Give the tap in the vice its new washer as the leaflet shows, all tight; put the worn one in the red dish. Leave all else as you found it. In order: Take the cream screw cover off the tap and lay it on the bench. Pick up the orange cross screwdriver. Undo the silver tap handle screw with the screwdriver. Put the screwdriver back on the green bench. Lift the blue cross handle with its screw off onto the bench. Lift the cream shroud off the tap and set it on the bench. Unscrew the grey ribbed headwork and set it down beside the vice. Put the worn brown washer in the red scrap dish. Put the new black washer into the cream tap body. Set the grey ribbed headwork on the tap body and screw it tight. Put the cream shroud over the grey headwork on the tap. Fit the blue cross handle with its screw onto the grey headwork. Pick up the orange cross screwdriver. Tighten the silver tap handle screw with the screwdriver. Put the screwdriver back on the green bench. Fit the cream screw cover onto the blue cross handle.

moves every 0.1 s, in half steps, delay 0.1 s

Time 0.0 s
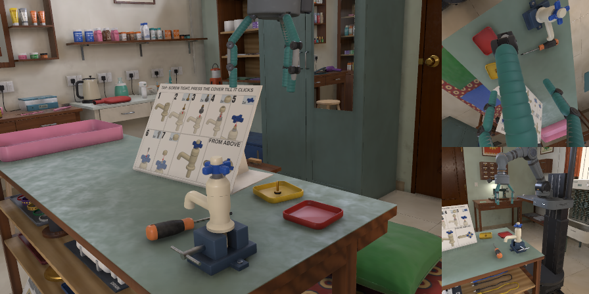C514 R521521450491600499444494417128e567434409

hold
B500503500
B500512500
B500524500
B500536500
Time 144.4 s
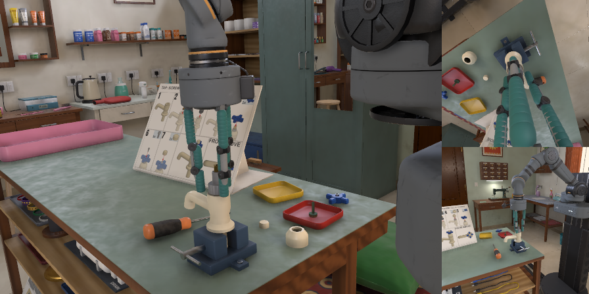C514 R494557414500600499441500419042e514447373

R500500500500392500500
R501500502501382502500e501496502
R500500500498382501500
R500498500498384501500
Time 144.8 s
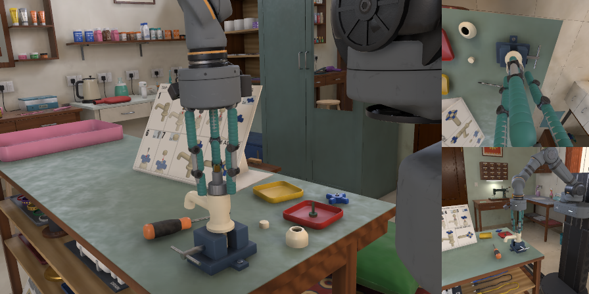C514 R494557415500600500507500400042e513445374

R500500500498382501500
R500502500498382501500
R500500500500382500500
R500498500500382500500
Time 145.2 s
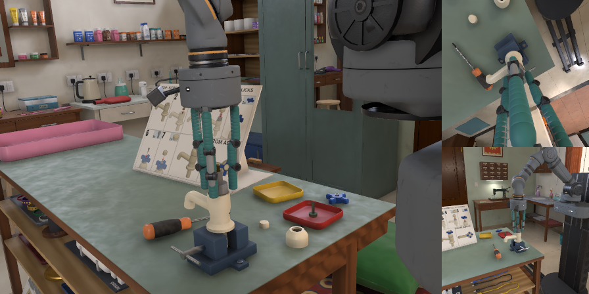C514 R494557414500600500582500443042e513444376

R500500500498382501500
R500500500498382501500
R500500500498382501500e502498503
R500500500498382501500
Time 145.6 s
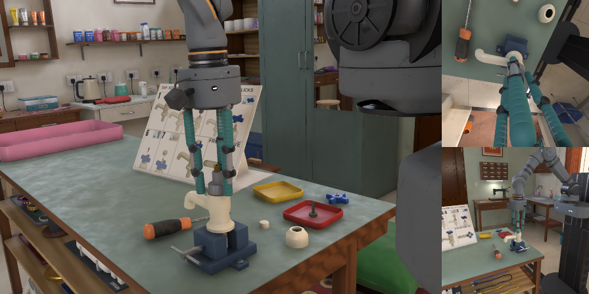C514 R494557414500600500596500527042e514442377

R502500499498382501500
R501500502500382500500
R500500503500382500500
R499500498500382500500
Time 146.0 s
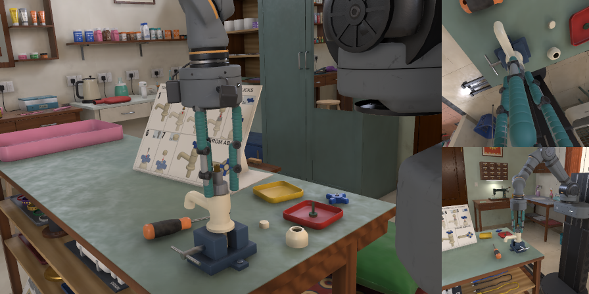C514 R494557415500600500540500592042e514441378

R500500497497384500500
R500500500497382500500
R501500502498380501500
R500500500498382501500
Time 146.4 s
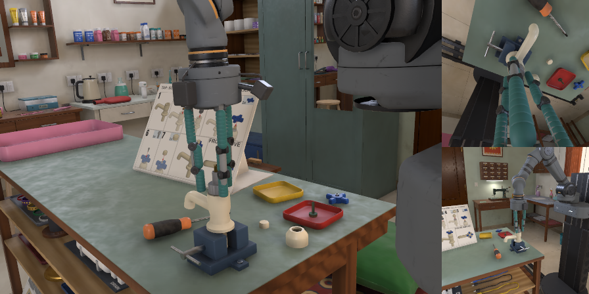C514 R494557414500600500454500589042e515440381

R500500500500410500500
R500500500500456500500
R500500500
R500500500500500500500
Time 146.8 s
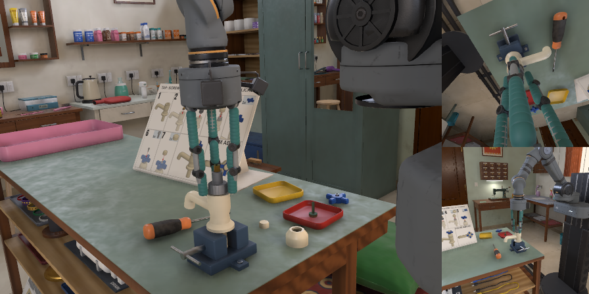C514 R494557414500600500410500543042e515439382

hold
R500500500500500500481
hold
hold
hold
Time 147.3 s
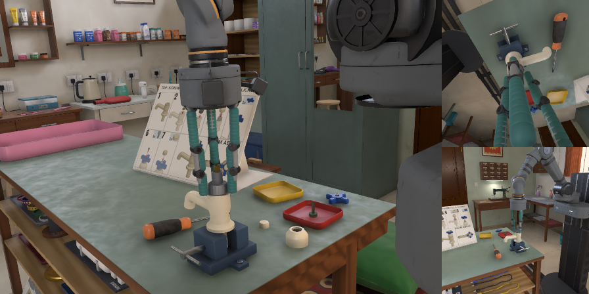C514 R494557415500600500410500543037e515439382

hold
hold
hold
hold
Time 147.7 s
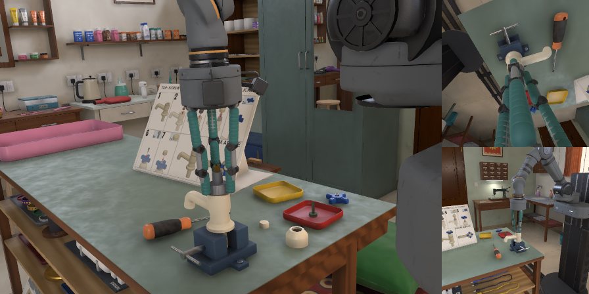C514 R494557415500600500410500543032e515439382

R499500498500526500500
R499500498500574500500e495506489
R499500498500608500500
R499500498502618499500
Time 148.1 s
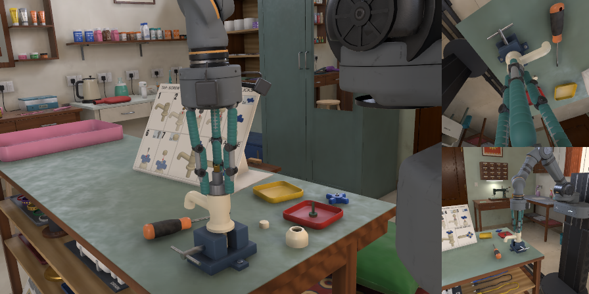C514 R494557415500600500423500564032e515439381

R497500500500620500500
R497500500502620499500
R497500500502618499500
R497500500502618499500
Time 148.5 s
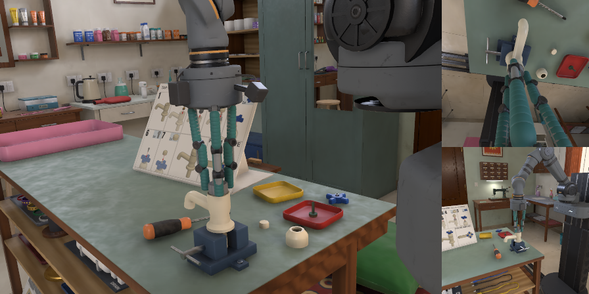C514 R494557415500600500502500600032e514441380

R497500500502618499500
R497500500502618499500
R497500500502618499500
R497500500502618499500
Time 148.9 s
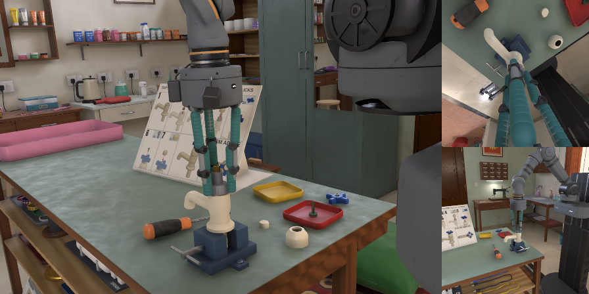C514 R494557415500600500579500562032e514442378

R497500500502618499500
R497500500500618497500e496514483
R497500500500618497500
R497500500502618499500
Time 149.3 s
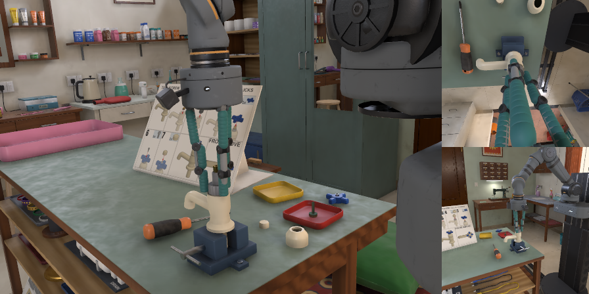C514 R494558415500600500598500478032e514444376

R497500500502606499500
R497500500502582499500
R497500500502560499500
R497500500502544499500
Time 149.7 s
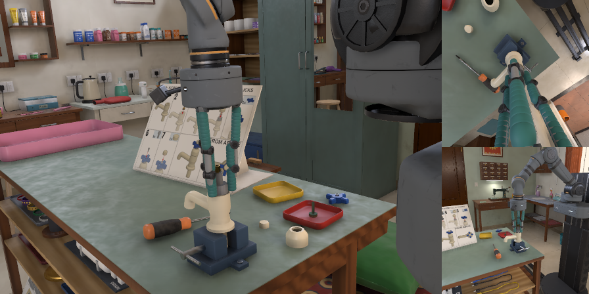C514 R494558415500600500555500416032e514445375

R497500500502536499500
R497500500502534499500
R497500500502534499500
R497500500500534497500
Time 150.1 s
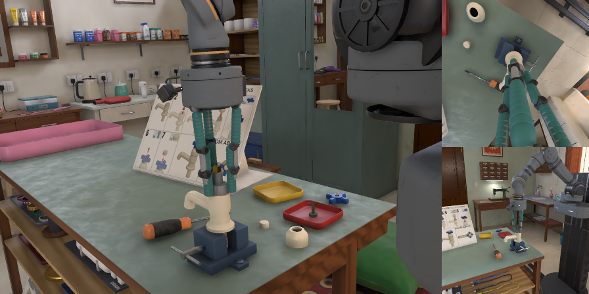C514 R494558415499600500529500404032e514446374

R497500500500528497500
R497500500500520500500
R497500500500514500500
R497500500500512500500
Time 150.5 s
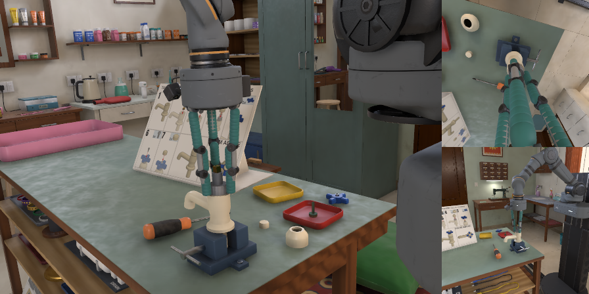C514 R494558415500600500510500400032e514446374

R497500500500514500500
R497500500500516500500
R500500500500496500500
hold
